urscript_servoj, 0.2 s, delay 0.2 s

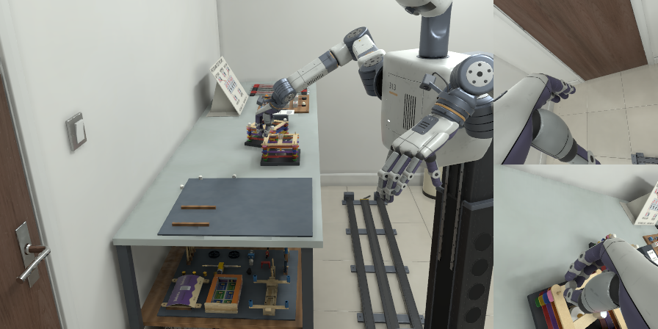R joints 66 115 -95 106 45 -50 90, 283 -711 136, 3 -5 -100, 32 -94 5, 7, tips 15 36 125, 24 59 125, 6 58 126, -10 40 65, -22 39 58. L joints 66 106 -41 133 94 -73 33, 375 388 368, 0 0 -100, -100 0 0, 96, tips 15 12 123, 21 -106 124, 4 -106 125, -13 -107 122, -28 -104 102. Torso joints 748. Base. Camera 898 1110 761, -26 -89 -37, -95 30 -6
servoj([1.1460, 2.0051, -1.6570, 1.8575, 0.7917, -0.8700, 1.5638]) # right
rq_move(236) # right
set_thumb([0.015, 0.036, 0.125]) # right
set_index([0.024, 0.059, 0.125]) # right
set_middle([0.006, 0.058, 0.126]) # right
set_ring([-0.010, 0.040, 0.065]) # right
set_little([-0.022, 0.039, 0.058]) # right
servoj([1.1587, 1.8515, -0.7077, 2.3252, 1.6322, -1.2762, 0.5839]) # left
rq_move(0) # left
set_thumb([0.015, 0.012, 0.123]) # left
set_index([0.021, -0.106, 0.124]) # left
set_middle([0.004, -0.106, 0.125]) # left
set_ring([-0.013, -0.107, 0.122]) # left
set_little([-0.028, -0.104, 0.102]) # left
set_torso([0.748])
set_base([0.000, 0.000, 0.0000])

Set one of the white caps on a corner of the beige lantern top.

servoj([1.1450, 1.9960, -1.6758, 1.8702, 0.7642, -0.8719, 1.5982]) # right
rq_move(255) # right
set_thumb([0.015, 0.040, 0.124]) # right
set_index([0.024, 0.057, 0.125]) # right
set_middle([0.006, 0.056, 0.125]) # right
set_little([-0.021, 0.039, 0.058]) # right
set_base([0.000, 0.000, 0.0001])
